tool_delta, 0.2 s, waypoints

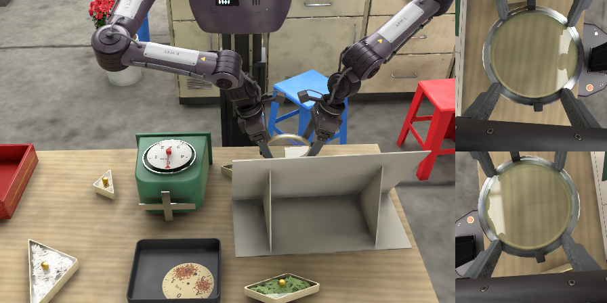R 88 847 1080, 36 93 -1, -1 0 -100, 85. L 203 845 1080, -36 93 0, -1 0 100, 85. Base. Camera 921, -2 62 78, 100 3 0

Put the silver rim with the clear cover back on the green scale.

R510503459500502500499 L529497468500502501499 B500500500
